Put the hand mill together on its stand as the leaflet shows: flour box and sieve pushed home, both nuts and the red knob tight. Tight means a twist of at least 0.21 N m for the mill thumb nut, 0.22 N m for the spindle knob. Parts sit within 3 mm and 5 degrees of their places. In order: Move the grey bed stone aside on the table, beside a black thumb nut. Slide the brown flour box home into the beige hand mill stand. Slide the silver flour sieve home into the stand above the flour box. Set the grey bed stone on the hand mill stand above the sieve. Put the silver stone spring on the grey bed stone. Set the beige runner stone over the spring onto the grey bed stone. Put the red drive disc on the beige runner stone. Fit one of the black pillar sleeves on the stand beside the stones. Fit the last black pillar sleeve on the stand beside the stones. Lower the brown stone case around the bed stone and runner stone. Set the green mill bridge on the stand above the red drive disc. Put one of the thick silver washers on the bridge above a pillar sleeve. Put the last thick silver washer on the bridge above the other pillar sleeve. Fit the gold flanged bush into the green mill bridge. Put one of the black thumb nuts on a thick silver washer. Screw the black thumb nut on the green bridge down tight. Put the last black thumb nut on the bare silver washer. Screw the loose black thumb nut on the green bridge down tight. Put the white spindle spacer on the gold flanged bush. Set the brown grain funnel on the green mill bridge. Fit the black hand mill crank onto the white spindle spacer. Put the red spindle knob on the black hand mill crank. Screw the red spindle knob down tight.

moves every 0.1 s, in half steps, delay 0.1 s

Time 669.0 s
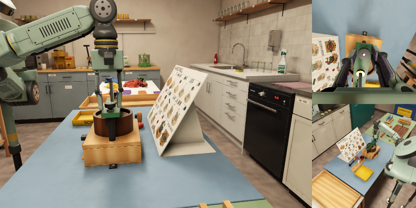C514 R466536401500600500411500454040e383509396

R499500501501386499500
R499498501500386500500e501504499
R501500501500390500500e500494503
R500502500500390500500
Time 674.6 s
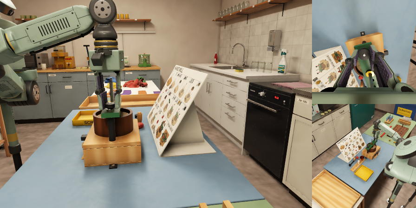C514 R466536401500600500400500508029e382506397

hold
hold
R499500501500508500500
R496500502500520500500
R496500502500526500500e503506497
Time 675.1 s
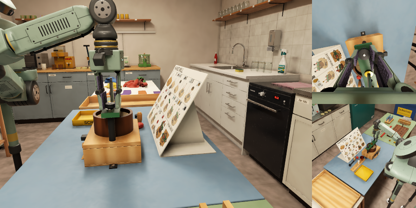C514 R466536401500600500400500507029e382506397

R496500502500524500500
R497500500501516501500
hold
hold
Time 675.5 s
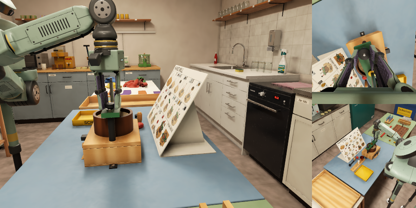C514 R466536401500600500402500521029e382507396

R500500500500500500500
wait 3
R500500500500500500514
hold
hold
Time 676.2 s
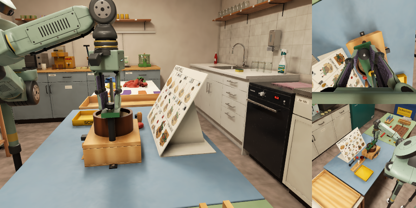C514 R466536401500600500402500522031e382507397

hold
hold
hold
R502474504500502500500e510494507
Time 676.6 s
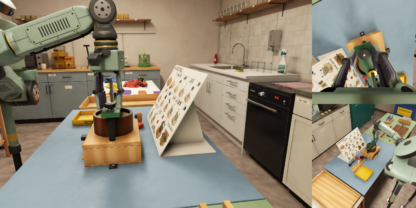C514 R466536401500600500402500522043e382507397

R506452514500504500497e526496510
R524454536501502501500e545494520
R546476556e556492528
R564496578501498501500
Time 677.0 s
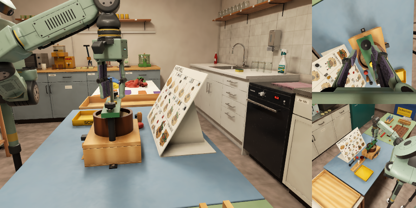C514 R470528406500600501403500523040e387506399

R573508595503496500500
R573520604504496498500
R569526605504498498500
R563532608506498497500
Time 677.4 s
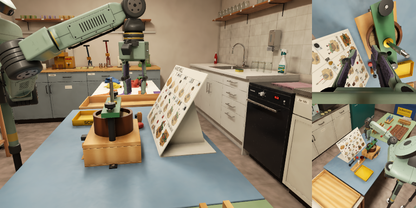C514 R485531426500600503402499521040e402505407

R553534607506498497500
R539536608506496497500
R528538611507496498500
R515540613506496500500
